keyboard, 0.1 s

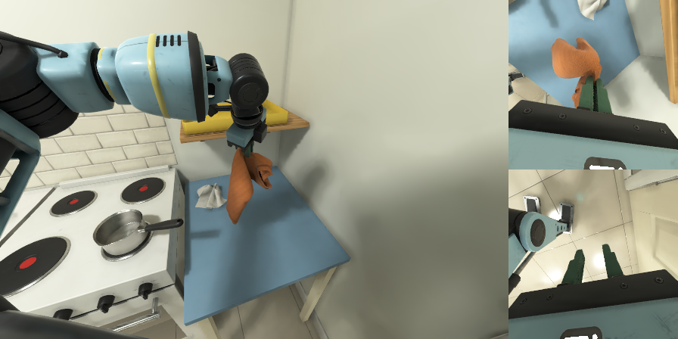R 289 910 -81, 0 100 0, 98 0 20, 32. L -17 231 429, -1 90 43, 47 -37 80, 4. Base. Head 9 34. Camera 1460, 0 56 83, 100 0 0

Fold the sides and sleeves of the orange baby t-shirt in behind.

L> d1 f1 s4 e2 j1 x2
